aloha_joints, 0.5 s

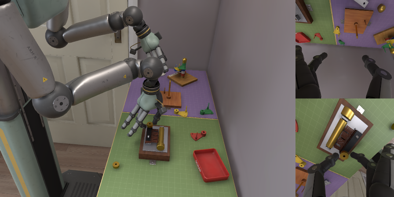R joints 14 1 -53 87 67 -103 127, 421 -13 83, 0 0 -100, -78 -62 0, 29, tips 0 -24 145, 23 99 132, 0 22 146, -23 101 131. L joints -20 3 1 133 -17 -78 -72, 456 225 223, 57 -1 -82, 0 100 -1, 92, tips 0 56 145, 23 -102 129, 0 -54 147, -23 -102 129. Torso joints 924. Base. Camera 465 -706 666, -7 83 -56, 99 10 3
[-0.344, 0.048, 0.026, 2.328, -0.293, -1.366, -1.253, 0.73, 0.000, 0.056, 0.145, 0.023, -0.102, 0.129, 0.000, -0.054, 0.147, -0.023, -0.102, 0.129, 0.242, 0.019, -0.932, 1.525, 1.173, -1.790, 2.221, 0.23, 0.000, -0.024, 0.145, 0.023, 0.099, 0.132, 0.000, 0.022, 0.146, -0.023, 0.101, 0.131, 0.924, 0.000, 0.000, 0.000]

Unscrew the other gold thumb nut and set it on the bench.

[-0.344, 0.048, 0.026, 2.328, -0.293, -1.365, -1.253, 0.74, 0.000, 0.056, 0.145, 0.023, -0.103, 0.129, 0.000, -0.055, 0.147, -0.023, -0.103, 0.129, 0.242, 0.018, -0.933, 1.524, 1.167, -1.788, 2.464, 0.17, 0.000, -0.021, 0.145, 0.023, 0.103, 0.129, 0.000, 0.018, 0.146, -0.023, 0.103, 0.128, 0.924, 0.000, 0.000, 0.000]
